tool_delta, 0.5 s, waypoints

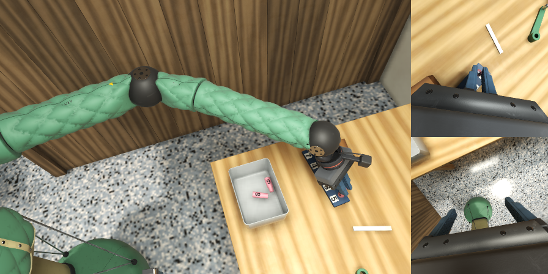R -200 662 7, 0 100 0, 11 0 -99, 110. L 245 887 315, 38 87 -33, -66 0 -76, 11. Camera 956, -15 85 50, 99 17 0

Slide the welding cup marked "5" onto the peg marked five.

R500500500500500500500 L496501506500500500495
